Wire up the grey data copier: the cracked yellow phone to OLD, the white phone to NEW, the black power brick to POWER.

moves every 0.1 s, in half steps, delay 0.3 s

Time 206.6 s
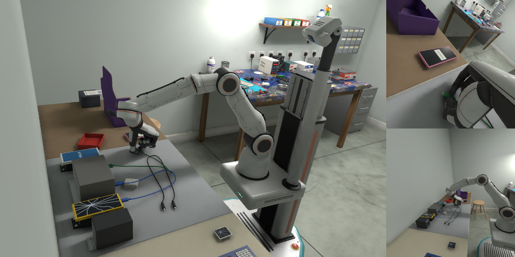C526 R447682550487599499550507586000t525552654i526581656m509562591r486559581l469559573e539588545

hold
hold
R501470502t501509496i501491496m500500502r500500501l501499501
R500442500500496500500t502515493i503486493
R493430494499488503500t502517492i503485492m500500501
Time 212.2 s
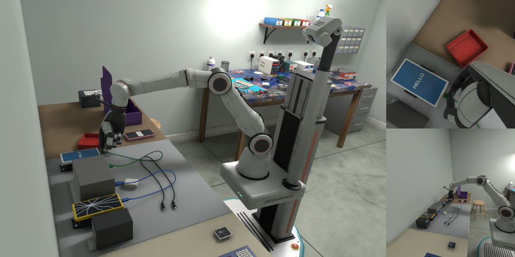C526 R415674526506573432456563564000t523554655i526578655m509564589r485561579l469560572e532592555

hold
R499496498t503509495i501494498
R502498499t501500500i500499500
Rt500499500i500501500
R504498500t500498500i500502500
R513498506i500502500
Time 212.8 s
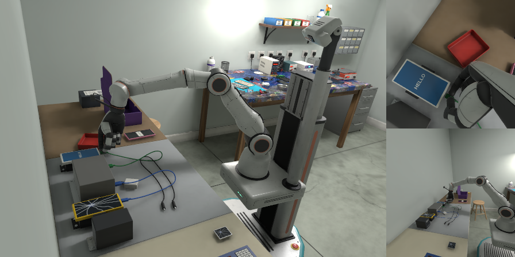C526 R414674525506573432456563564000t523554655i526578655m509564589r485561579l469560572e532592555

R521498511t500498500i500502500
R523500510
R519502505m500499502r500499502l500499502
R511502502t501500500i500501501m500499508r500500505
Ri499501501m500497510r500497508l501497507
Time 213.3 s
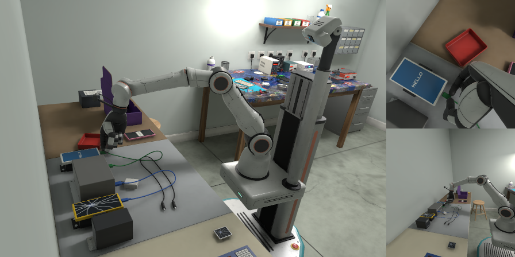C526 R417674527506573432456563564000t523551655i526581655m509564589r485561579l469560572e534590556

Rm500498510r500499504l502496506
Rm500500503r500496506l501498507
Rt501504499i501497500m499501506r500498507l501499506
Rt501506499i501495500
hold
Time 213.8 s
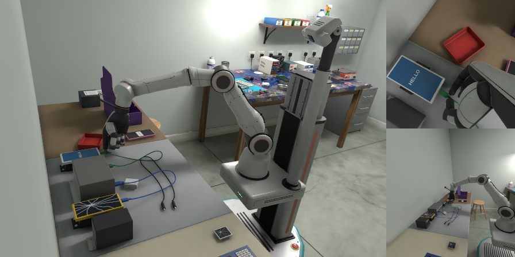C526 R419674527506573432456563564000t524551655i526582657m509561601r486558587l469555580e536589556

Rt500504500i500495500
Rt500500499i500498498
Rt500501499i500497498m500500497r500501498l500501498
Rt501504498i501495498m500500496r500500496l501501496
Rm500500495r500500496
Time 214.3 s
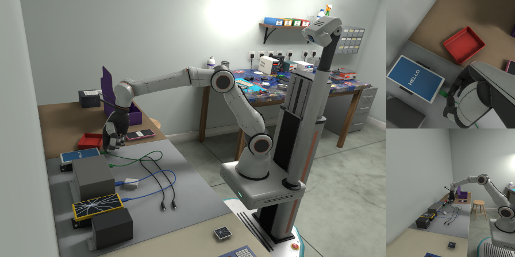C526 R419675527506573432456563564000t525556655i526577657m509561605r486557593l470555585e536589556

R500498500t501505498i501495498m500500495r500500496l501501496
R497498497t501506497i501495497m500500496r500501496l501501497
R492498495i501494497m500500496r500501496l500501497
R488496492t501507497m500500496r500501496l500501497
R485494489t501508496i501493496m500501497r500501497l500501497
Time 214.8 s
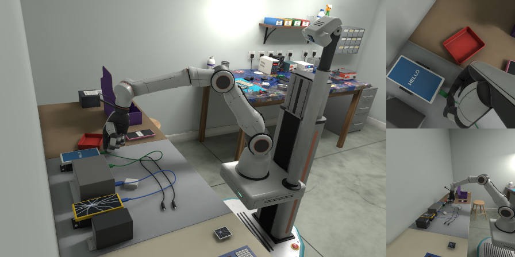C526 R418675527506573432456563564000t524556654i527576656m509562598r486557587l470557579e536589556

R486494491t502508496i501492496m500501498r500502498
Rt503509496
Ri502491496
Rt503510495i502490495l500500501
R492498490
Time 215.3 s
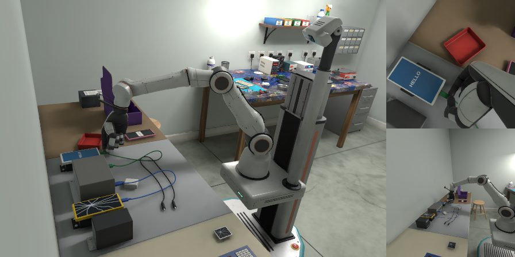C526 R417675527506573432456563564000t523556654i526576656m509563594r486559583l469558575e534590556

R499498492t503505497i501495497m500500503r500499503l501499502
R505498496t502496499i500504499r500497505l500499502
Rt502490500i499510500m500499510r500497506l501497505
R502496499t501489502i499511501r500497505l501498505
R502480516t501490502i499509501m500500507r500500503l501498504
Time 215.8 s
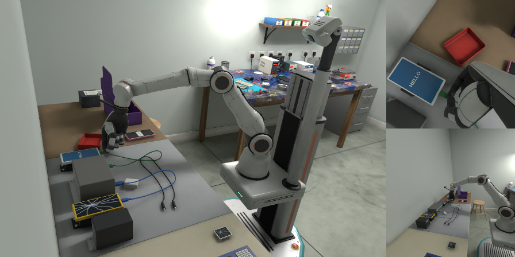C526 R417674527505573432456563564000t523557654i526576656m509562595r486559585l469557577e535590556

R509462529500496500500t500497501i499503501r500500503l500500503
R526442507503488503500
R545436472507478508500t500502500i500499500r500501502l500501502
R558440445511472511500
R563454437511468511500
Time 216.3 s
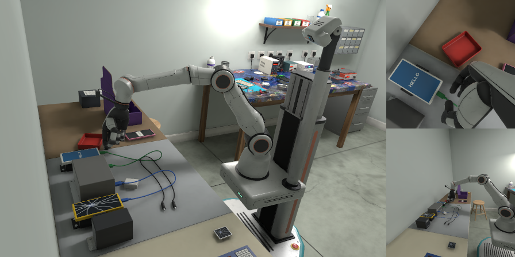C526 R419669530507573432454563563009t525545655i525588657m509562605r486556592l470555583e536588557

R566472432511466511500
R568488433509466512500
R566496433507466512500
R565498434505466513500
R565498434506468515500
